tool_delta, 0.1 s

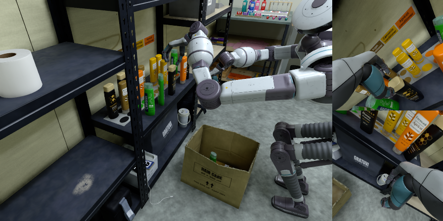R 334 763 1444, 13 99 -6, -87 15 47, 51, tips 21 22 153, 30 94 155, 6 94 154. L 40 502 1335, -25 96 -11, 88 18 -44, 52, tips 21 -22 154, 30 -94 155, 6 -95 155. Base. Camera 1339, 0 55 83, 100 0 0

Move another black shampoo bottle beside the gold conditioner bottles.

R500500500t500500500 L501501506500500500499t500500500i500500500m500499500 B500500500
